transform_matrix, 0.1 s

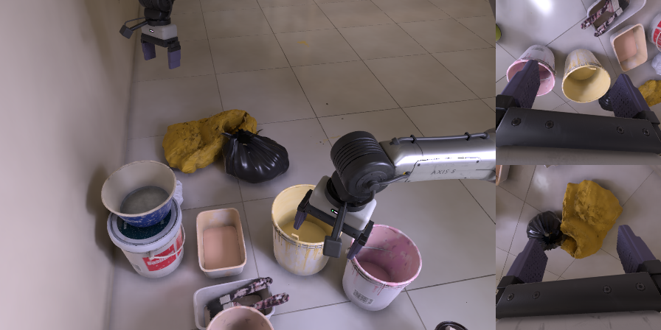R 400 -350 436, 12 12 -99, 47 -88 -5, 94. L 298 361 419, 13 -3 -99, 53 -84 10, 94. Base. Camera 576 618 953, -30 -63 -71, -90 43 0
right matrix: 0.872 0.474 0.120 0.400 0.462 -0.879 0.118 -0.350 0.161 -0.048 -0.986 0.436; gripper: 0.094
left matrix: 0.836 0.532 0.134 0.298 0.540 -0.841 -0.029 0.361 0.098 0.097 -0.990 0.419; gripper: 0.094
base: 0.000 0.000 0.000

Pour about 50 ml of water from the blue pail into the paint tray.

right matrix: 0.872 0.474 0.121 0.400 0.462 -0.879 0.119 -0.350 0.162 -0.048 -0.986 0.436
left matrix: 0.836 0.532 0.135 0.298 0.540 -0.841 -0.028 0.361 0.098 0.096 -0.991 0.419
base: -0.016 0.005 0.088
